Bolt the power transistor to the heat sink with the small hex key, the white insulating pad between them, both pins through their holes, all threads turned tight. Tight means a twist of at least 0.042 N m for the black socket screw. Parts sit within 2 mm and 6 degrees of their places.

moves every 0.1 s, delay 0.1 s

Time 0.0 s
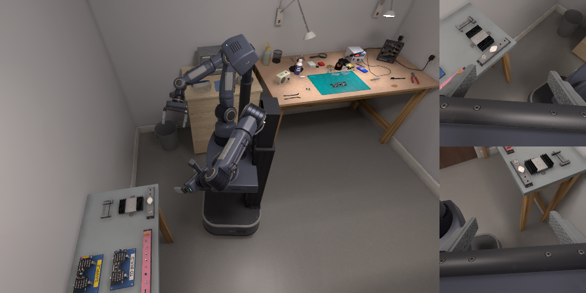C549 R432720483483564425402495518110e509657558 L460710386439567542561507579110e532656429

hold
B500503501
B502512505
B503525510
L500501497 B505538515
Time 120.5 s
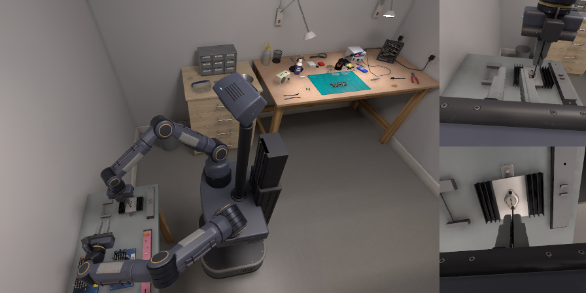C549 R378766389500600500600500503002e434677436 L366750357483525595598500518020e450709298

R501500500500552501500
R501500500500562500500
R501500500500563500500
R501500500500564500500
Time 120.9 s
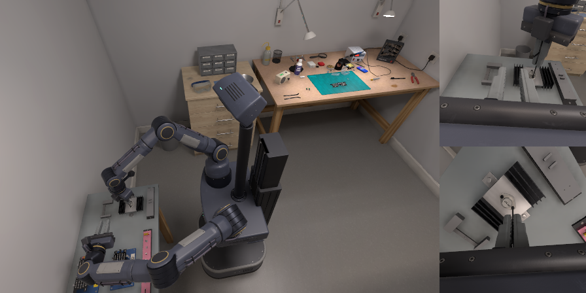C549 R378766389500600501576500435002e437676430 L366750357483525595598500518020e450709298

R501500501500563501500
R501500501499564501500
R501500501500563501500
R501500501500563500500
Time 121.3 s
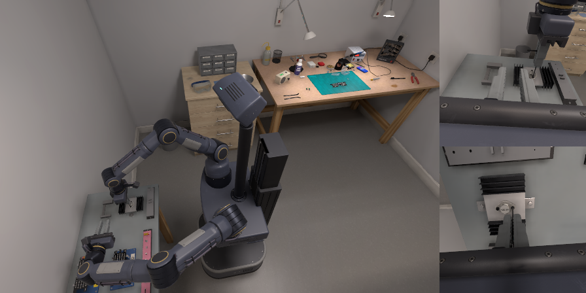C549 R378766389500600500497500400002e441675424 L366750357483525595598500518020e450709298

R501500500500564500500
R501500501500565500500
R501500501500564500500
R501500501500564500500
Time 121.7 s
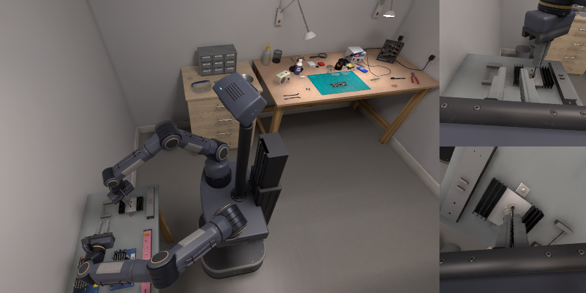C549 R378766389500600500421500439002e444675418 L366750357483525595598500518020e450709298

R501500501500564500500
R501500501500561500500e508507478
R501500501500556500500
R501500501501536500500
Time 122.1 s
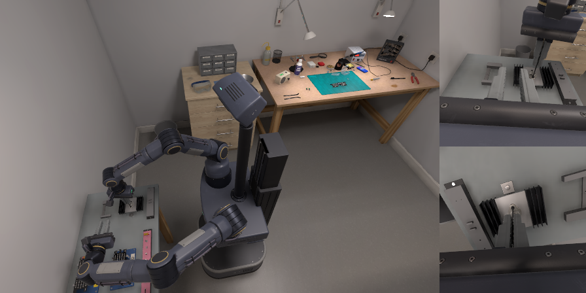C549 R378766389500600500403500522002e448677410 L366750357483525595598500518020e450709298

hold
R501500501500502500500
hold
hold
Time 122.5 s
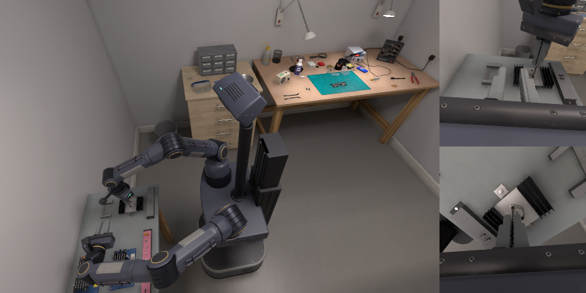C549 R378766389500600500409500542002e448677409 L366750357483525595598500518020e450709298

R501497501500496500500
R501495501500489500500
R501495501500470500500
R501497501500451500500
